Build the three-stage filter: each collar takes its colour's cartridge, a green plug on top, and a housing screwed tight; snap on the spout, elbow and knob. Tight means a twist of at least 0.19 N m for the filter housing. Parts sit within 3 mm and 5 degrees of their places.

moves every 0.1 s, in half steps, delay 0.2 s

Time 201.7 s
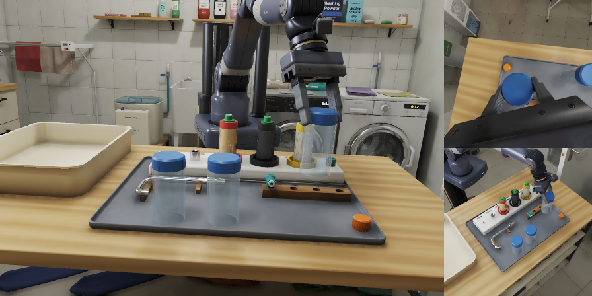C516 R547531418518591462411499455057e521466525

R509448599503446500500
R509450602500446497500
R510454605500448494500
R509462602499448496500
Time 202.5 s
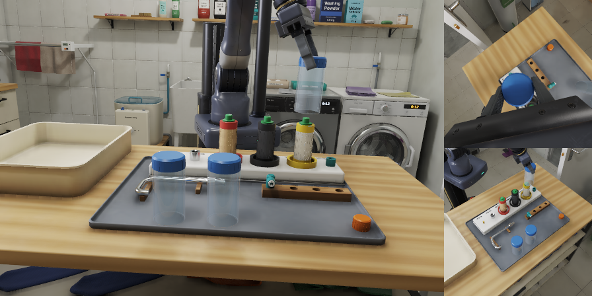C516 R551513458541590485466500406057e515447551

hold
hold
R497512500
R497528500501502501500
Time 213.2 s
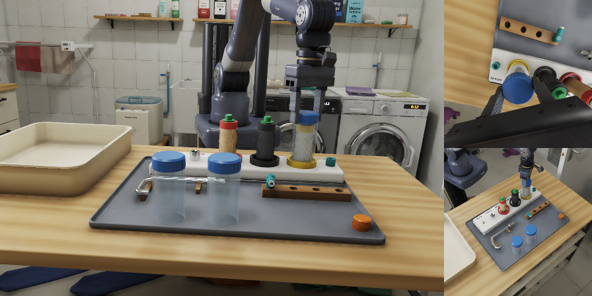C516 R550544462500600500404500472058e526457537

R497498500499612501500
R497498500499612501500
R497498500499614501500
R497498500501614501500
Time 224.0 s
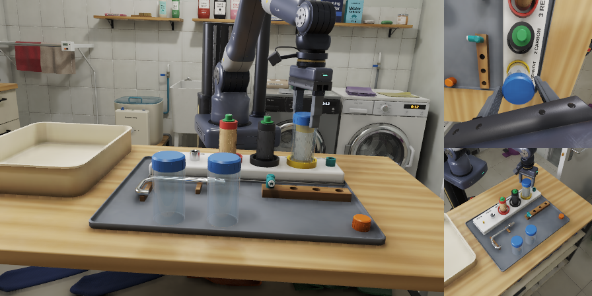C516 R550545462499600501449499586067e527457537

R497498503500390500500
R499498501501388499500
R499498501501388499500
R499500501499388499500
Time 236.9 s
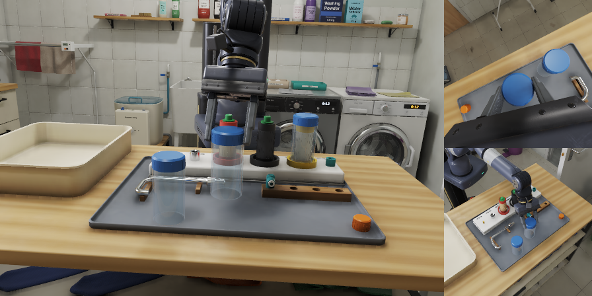C516 R505538408491590458401498515057e510475517

R539444583508446500500
R539450586507446499500
R539454589504446499500
R539456592503444497500
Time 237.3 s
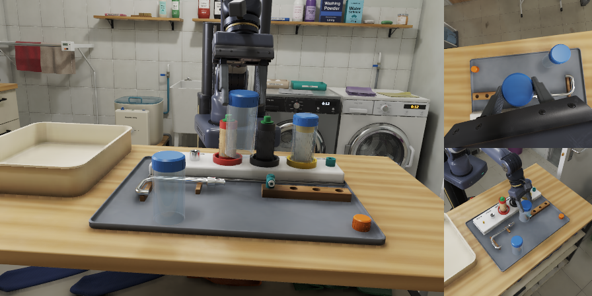C516 R513526425507592463403498476057e509460531

R539458592501444496500
R539458592499446496500
R540460590494446494500
R540462590493446493500
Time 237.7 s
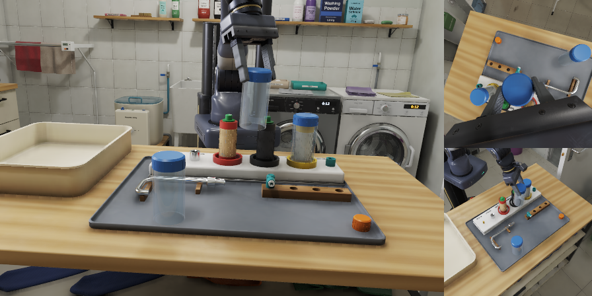C516 R521517444524592469420500440057e509450546

R532482576494456494500
R525502558496466496500
R513508530497482497500
hold
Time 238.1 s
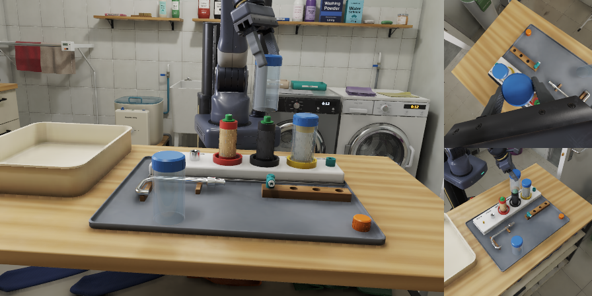C516 R529513461537590475445500417057e509444558

R499500501
hold
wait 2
R499512501500498500500
R500528503
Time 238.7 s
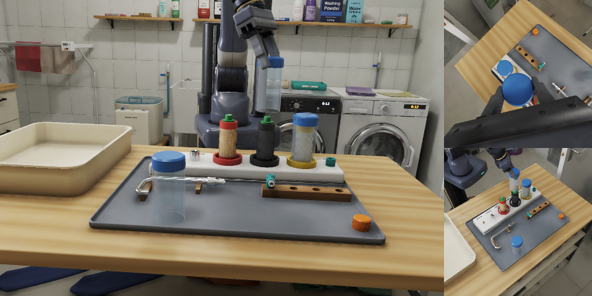C516 R529513462538589476447500415057e509444559

R500542503
R499552501500500503500
R499570501
R499582501500500500500
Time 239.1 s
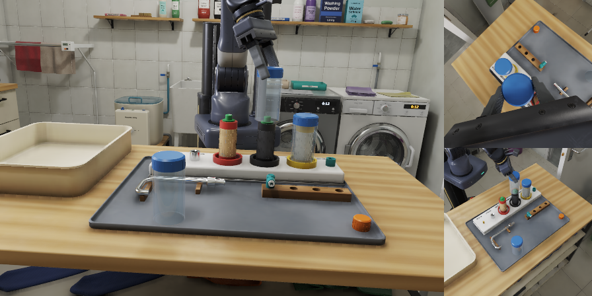C516 R529522462537590476448499415057e509445557

R499580501
R499566501
R499548501
R499534501
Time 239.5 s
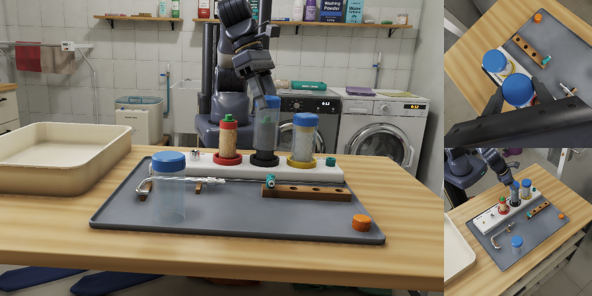C516 R529539462537590476448499415057e509447551

R500518503
hold
hold
R499504501500500500515
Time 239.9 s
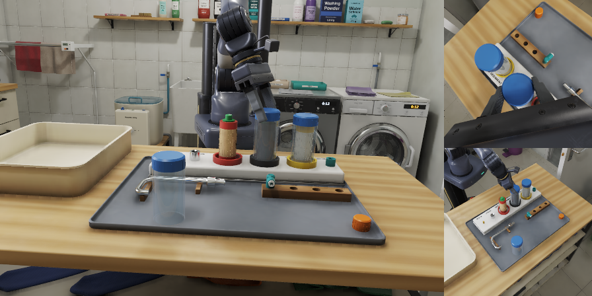C516 R529543462538589476448499415057e509448549

hold
hold
hold
R499498501504490510500
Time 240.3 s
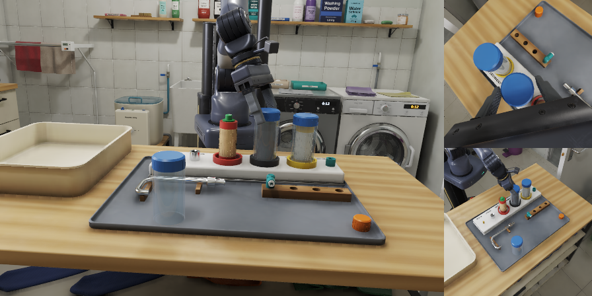C516 R529544462538589476448499415072e509448549

R499500504513472524500
R497502506514448534500
R496500504513426538500
R496500504507414541500
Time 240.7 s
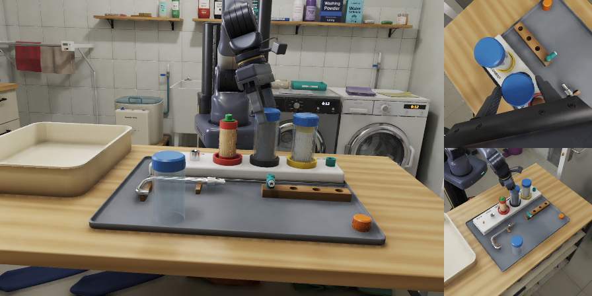C516 R529544462530595487461499408072e510449546

R494500503500408542500
R496498501495404531500
R499496501496396516500
R497498503499390504500
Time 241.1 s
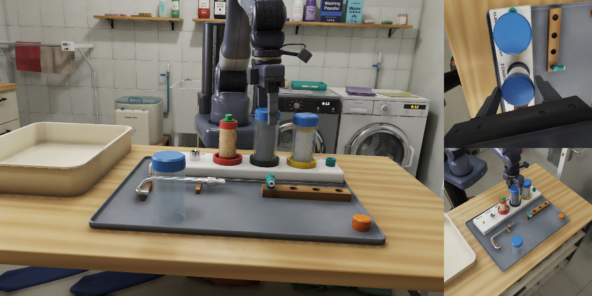C516 R528544462501600501535500406072e517453540

R499500501500390500500
R499500501500396497500
R499498501501404499500
R499498501500428500497
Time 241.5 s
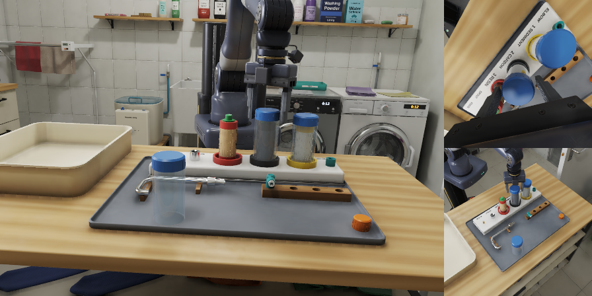C516 R528544462499600501592501461072e517454540

R500498503499466499500
R500498503499492499497
R499498501500500500500
R499500501500500500497
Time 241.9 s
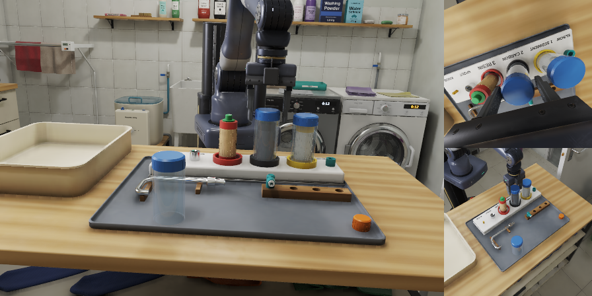C516 R528544463500600500600500492066e517453540

R499500501
R499498501500500500497
hold
R499500501500502500497
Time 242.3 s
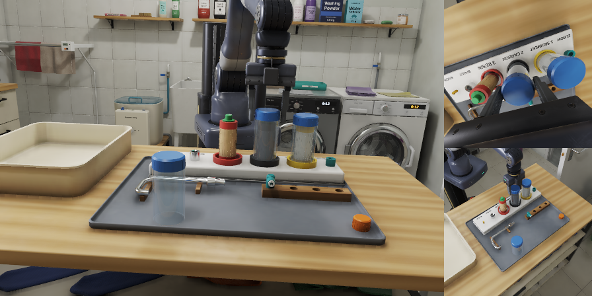C516 R528544462499600500600501493060e517453540

hold
R499500501500500500497
hold
R499500501500524500497
R499500501500568500500
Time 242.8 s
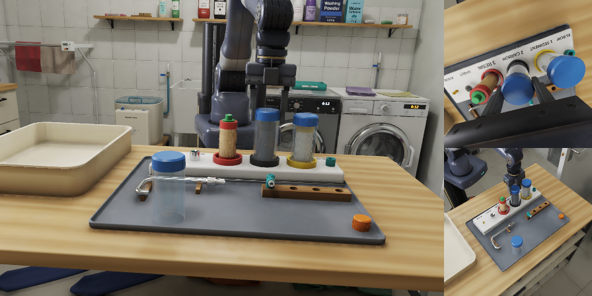C516 R528544462499600501600501492057e517453540

R499500501500600500500
R499500501500610500497
R499502501500610500500
R499502501500610500500
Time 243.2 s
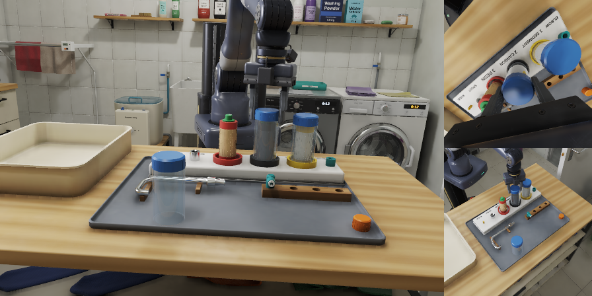C516 R528544462500600500582501442057e517453540

R499502501500610500500
R499502501500610500500
R499502501501610501500
R499502501501612501500
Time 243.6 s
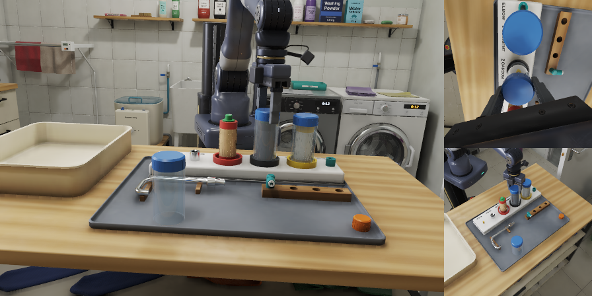C516 R528544462500600500513500401057e517453540

R500502503500612500500
R499504501500610500500
R499504501500586500500
R499504501500542500500
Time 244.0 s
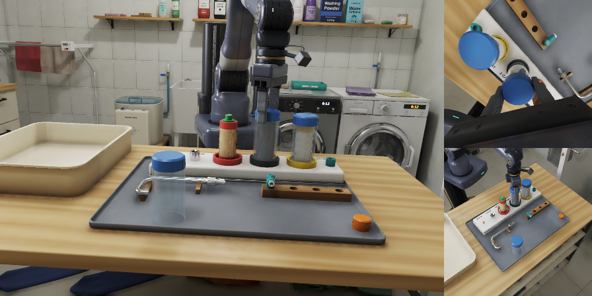C516 R528544463499600500436500423057e517453540

R499502501500510500500
hold
hold
R499502501500500500510
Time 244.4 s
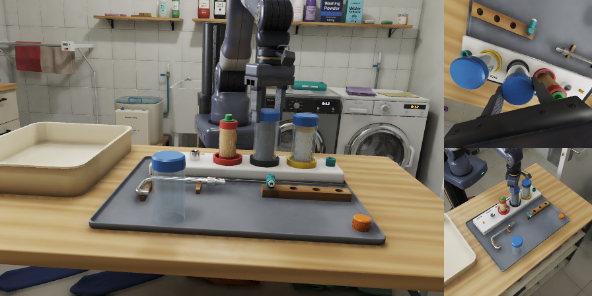C516 R528544463499600500417500445057e517453540

hold
hold
hold
R500498500500474500500
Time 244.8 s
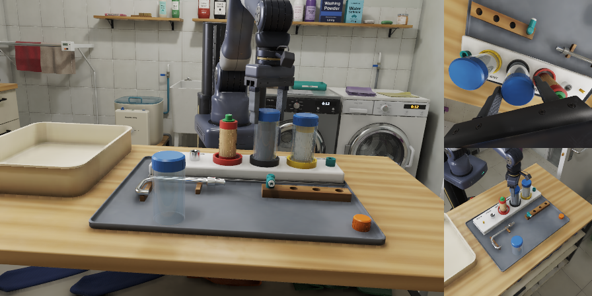C516 R528545463499600500416500445067e517454540

R500498500500430500500
R500498503500400500500
R500496503500392500500
R499496501500390500500
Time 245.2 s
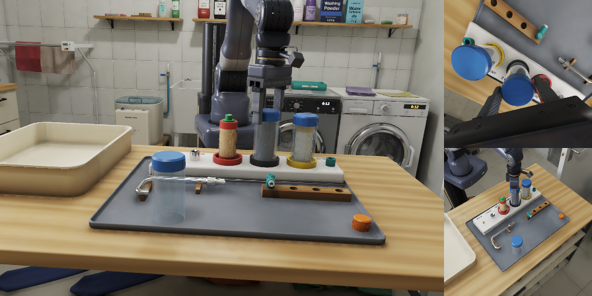C516 R528545462499600501448500415067e517454540

R499496501500390500500
R499496501500390500500
R499498501500388500500
R499500501500392500500
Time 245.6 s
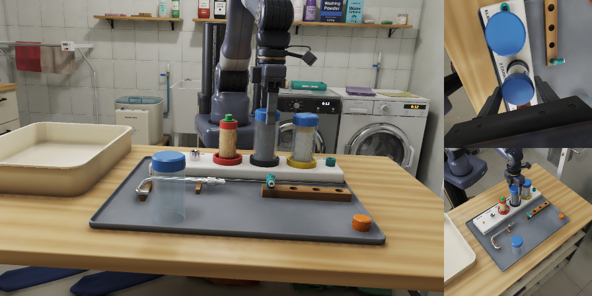C516 R528544462499600500528501404067e517453540

R500500503501392499500
R500498503501390499500
R499498501499388499500
R499498501499414499500
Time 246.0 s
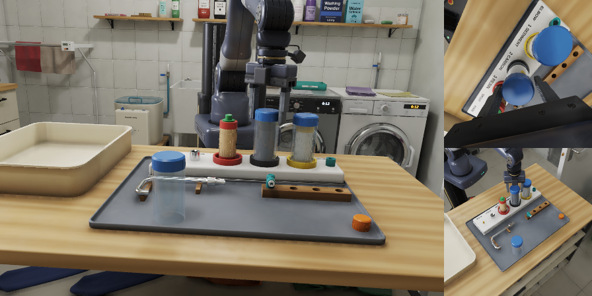C516 R528544463499600501589501455067e517454540

R499498501500458500500
hold
hold
R499500501500502500497
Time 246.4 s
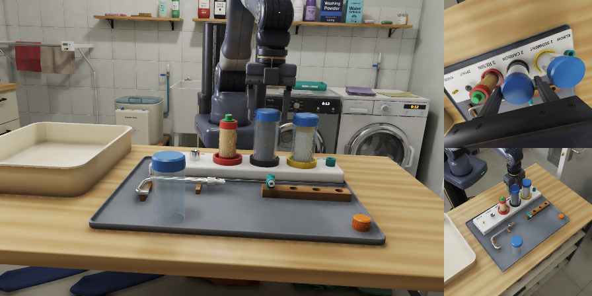C516 R528544462499600501600501493067e517454540

hold
R499498501500500500497
hold
R500498503500500500497
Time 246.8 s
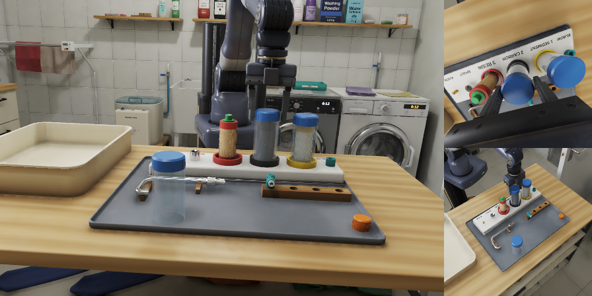C516 R528544462499600501600501492061e517454540

hold
R500500503499500499497
hold
R500500503500500500497
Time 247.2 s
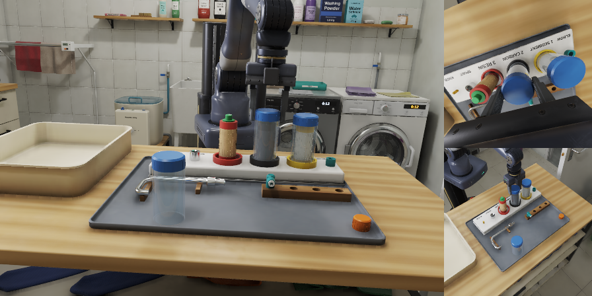C516 R528544462499600500600501492058e517453540

hold
R499500501500524500497
R499500501500570500500
R499500501500600500500
R500500503500610500500
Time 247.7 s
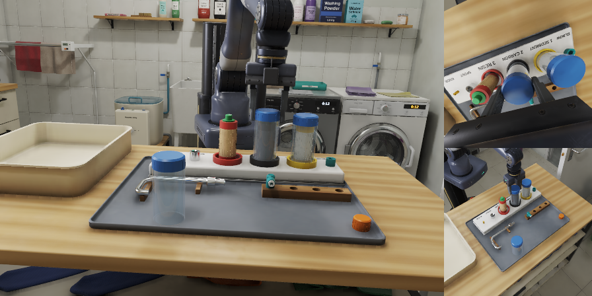C516 R528544462499600500598501478057e517453540

R500500503500610500500
R500500503500612500500
R500500503500612500500
R500500503500612500500
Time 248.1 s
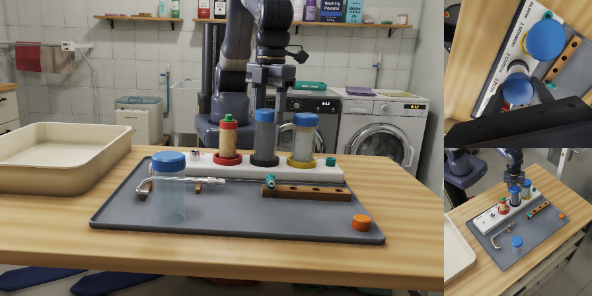C516 R528544462499600500559501419057e517453540

R499500501500612500500
R499500501500612500500
R499500501500612500500
R499500501500610500500
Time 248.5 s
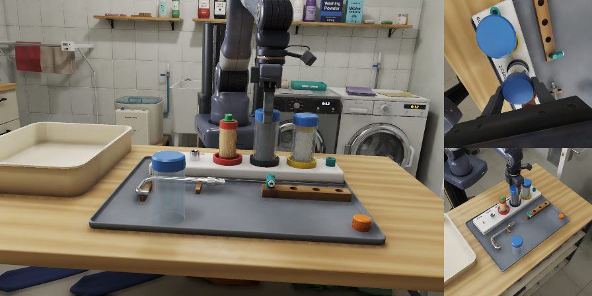C516 R528544463499600500469500405057e517453540

R499500501500610500500
R499500501500610500500
R499500501500612500500
R499500501500614500500
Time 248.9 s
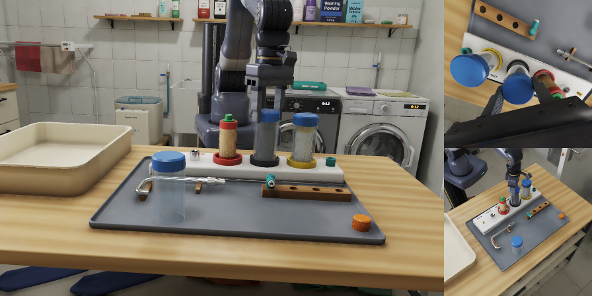C516 R528544463500600500409500458057e517453540

R499500501500612500500
R499500501500612500500
R499500501500612500500
R499500501500612500500
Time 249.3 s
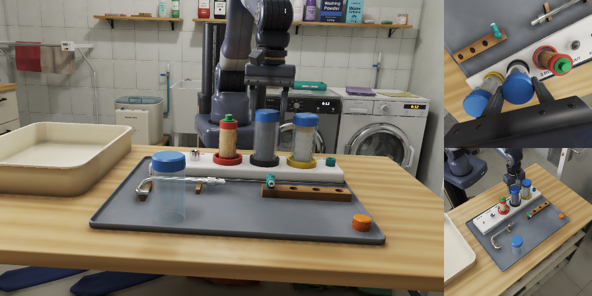C516 R528544463500600500405500530057e517453540

R499500501500612500500
R499500501500610500500
R499500501500610500500
R499500501500612500500
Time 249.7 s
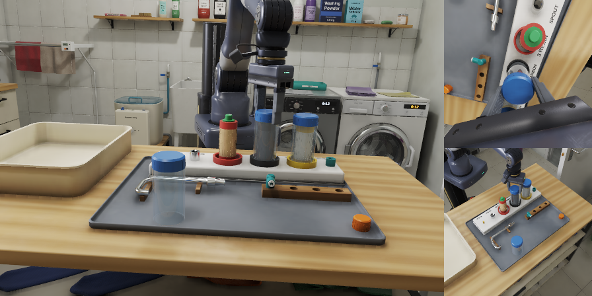C516 R528545463499600500459500591057e517453540

R499500501500612500500
R499500501500612500500
R499500501500612500500
R499500501500612500500
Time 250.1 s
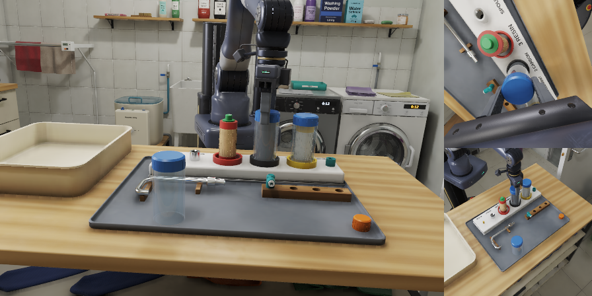C516 R528545462499600500549500587057e517453540

R499500501500588500500
R499500501500542500500
hold
hold
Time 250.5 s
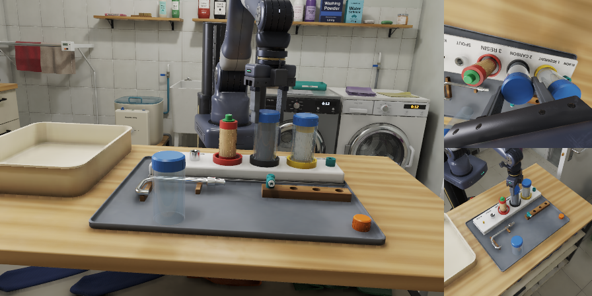C516 R528545462499600500594501535057e517454540

R499500501500498500510
hold
hold
R500498503
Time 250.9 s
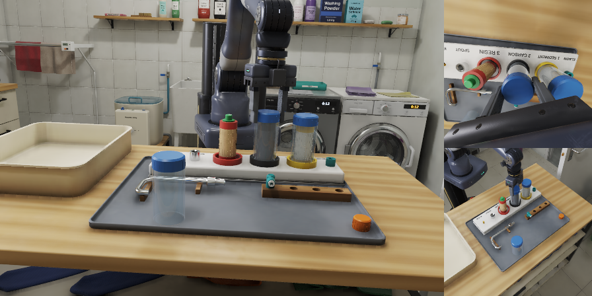C516 R528545462499600500594501534067e517454540

R500498503500494500500
R499498501500454500500
R499498501500412500500
R499498501501392499500
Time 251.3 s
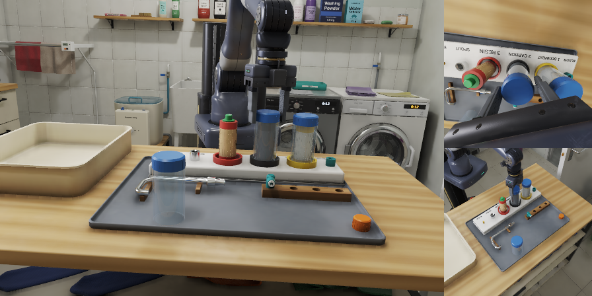C516 R528545463499600500588501547067e517454540

R499498501501388499500
R499500501500390500500
R500500503499388499500
R500498503499388499500
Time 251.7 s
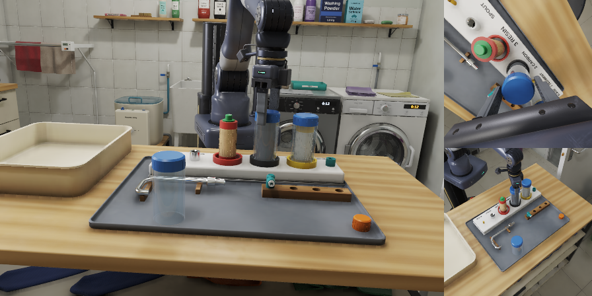C516 R528545462499600501526500597067e517454540

R499498501500390500500
R499498501500390500500
R499498501500388500500
R499498501500388500500
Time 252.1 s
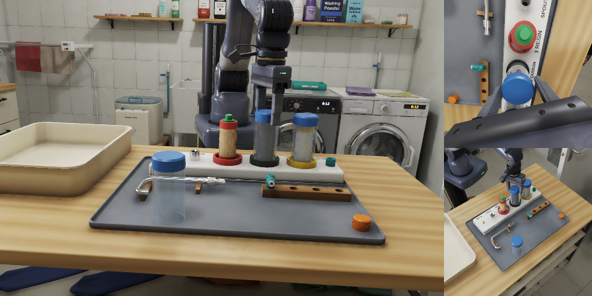C516 R528545463499600500445499584067e517454540

R499500501500388500500
R499500501500390500500
R499498501500388500500
R499498501500388500500
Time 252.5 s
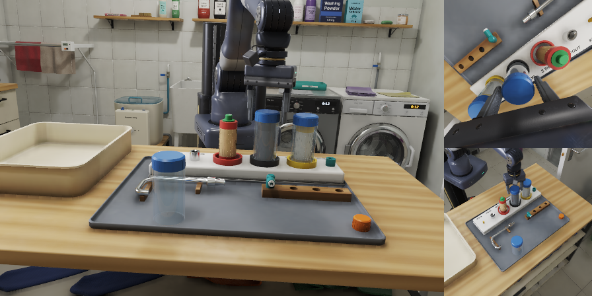C516 R528545463499600500401499516067e517454540

R499498501500388500500
R499498501500388500500
R499498501500388500500
R499500501500388500500
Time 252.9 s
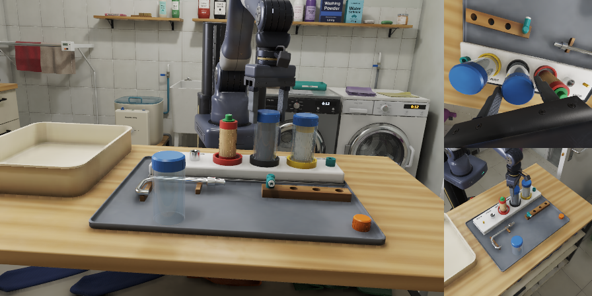C516 R528545462499600500422499437067e517454540

R500500503500388500500
R500498503500388500500
R499498501500388500500
R499498501500390500500
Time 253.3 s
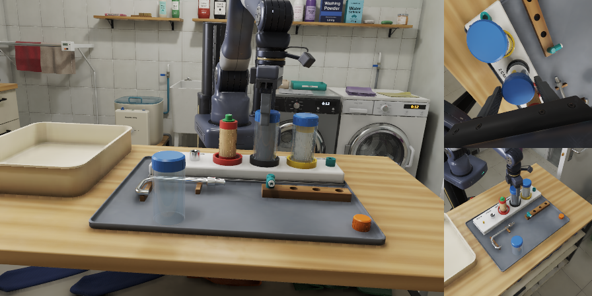C516 R528545463499600500485500401067e517454540

R499500501500390500500
R499498501500390500500
R499498501500388500500
R499498501500388500500
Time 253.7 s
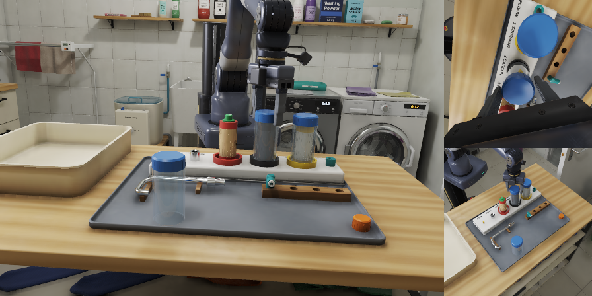C516 R528545463499600500563501422067e517454540

R499500501501396499500
R499500501501436499500
R499500501500476500500
R500498503
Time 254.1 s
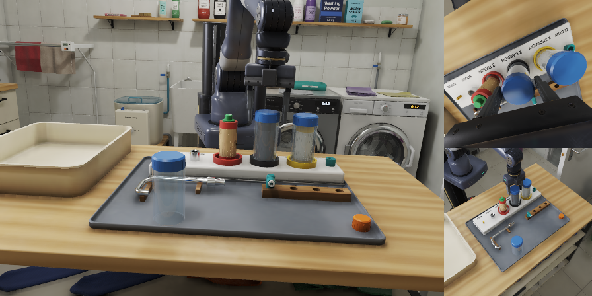C516 R528545462499600501600501491067e517454539

R500498503499500499497
hold
R499498501500502500497
R500498500500502500497
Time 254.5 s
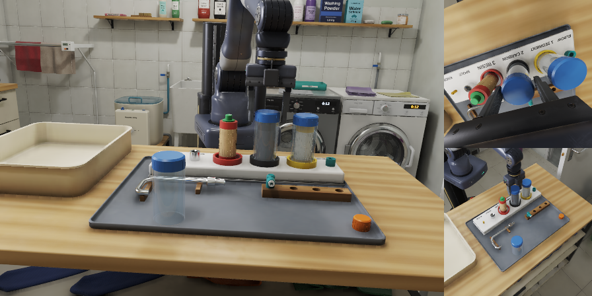C516 R528545463500600500600500493064e517454540

R499500501500500500497
R499500501500500500497
R499498501500500500497
R499498501500500500497
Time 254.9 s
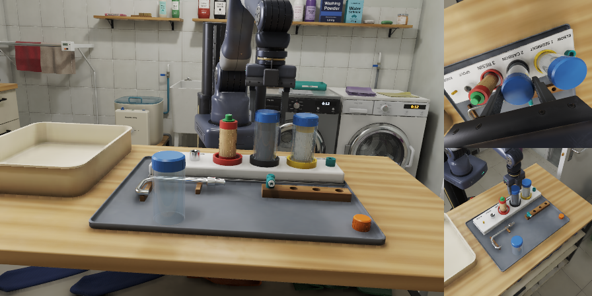C516 R528545463500600501600501493058e517454540

hold
R499498501500500500497
R499498501500508500500
R499498501500546500500
R499498501500588500497
R499498501500608500500
